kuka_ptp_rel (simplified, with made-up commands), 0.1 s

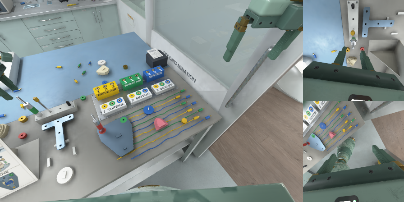R joints 133 56 -108 110 158 -121 94, 387 -276 407, 0 0 -100, 0 -100 0, 110. L joints 96 64 -99 66 125 -102 -46, 489 530 210, 1 0 -100, -98 -18 -1, 42. Torso joints 459. Base. Head -4 51. Camera 107 -5 590, 62 -4 -78, -6 -100 0

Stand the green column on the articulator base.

L: PTP_REL {A1 -1.21, A2 -0.39, A3 0.04, A4 -0.53, A5 -0.50, A6 1.19, A7 -0.63}
